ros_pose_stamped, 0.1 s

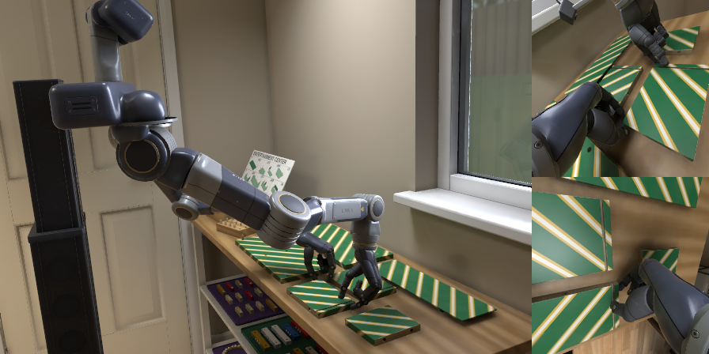R 533 -191 786, -63 22 -75, 54 -57 -62, 11, tips 15 29 124, 15 67 126, 6 44 75, -10 41 66, -22 39 60. L 540 -31 779, -3 -26 -97, -81 58 -13, 11, tips 13 -27 124, 15 -64 125, 6 -43 74, -10 -40 66, -21 -39 59. Base. Camera -3 -1159 1330, 32 93 -20, 94 -34 -6
right_pose: {position: {x: 0.5325, y: -0.1905, z: 0.7863}, orientation: {x: -0.848, y: -0.393, z: 0.256, w: 0.248}}
right_gripper: {position: 0.0109}
right_thumb: {thumb_x: 0.0148, thumb_y: 0.0292, thumb_z: 0.1242}
right_index: {index_x: 0.0147, index_y: 0.0667, index_z: 0.1258}
right_middle: {middle_x: 0.0061, middle_y: 0.0435, middle_z: 0.0747}
right_ring: {ring_x: -0.0097, ring_y: 0.0406, ring_z: 0.0657}
right_little: {little_x: -0.0215, little_y: 0.0394, little_z: 0.0596}
left_pose: {position: {x: 0.5398, y: -0.0313, z: 0.7793}, orientation: {x: 0.447, y: -0.885, z: 0.109, w: 0.072}}
left_gripper: {position: 0.0114}
left_thumb: {thumb_x: 0.0125, thumb_y: -0.0271, thumb_z: 0.1245}
left_index: {index_x: 0.0154, index_y: -0.0636, index_z: 0.1250}
left_middle: {middle_x: 0.0062, middle_y: -0.0435, middle_z: 0.0741}
left_ring: {ring_x: -0.0098, ring_y: -0.0399, ring_z: 0.0656}
left_little: {little_x: -0.0215, little_y: -0.0394, little_z: 0.0594}
base: {forward: 0.0000, left: 0.0000, turn_left: 0.000}

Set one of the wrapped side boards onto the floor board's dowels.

right_pose: {position: {x: 0.5274, y: -0.1899, z: 0.8073}, orientation: {x: -0.847, y: -0.393, z: 0.256, w: 0.249}}
right_gripper: {position: 0.0101}
right_index: {index_x: 0.0152, index_y: 0.0653, index_z: 0.1260}
right_middle: {middle_x: 0.0060, middle_y: 0.0433, middle_z: 0.0746}
right_ring: {ring_x: -0.0097, ring_y: 0.0406, ring_z: 0.0658}
right_little: {little_x: -0.0210, little_y: 0.0393, little_z: 0.0588}
left_pose: {position: {x: 0.5338, y: -0.0339, z: 0.7993}, orientation: {x: 0.447, y: -0.885, z: 0.112, w: 0.072}}
left_gripper: {position: 0.0086}
left_thumb: {thumb_x: 0.0165, thumb_y: -0.0301, thumb_z: 0.1245}
left_index: {index_x: 0.0151, index_y: -0.0635, index_z: 0.1255}
left_middle: {middle_x: 0.0064, middle_y: -0.0433, middle_z: 0.0737}
left_ring: {ring_x: -0.0099, ring_y: -0.0405, ring_z: 0.0658}
left_little: {little_x: -0.0211, little_y: -0.0390, little_z: 0.0591}
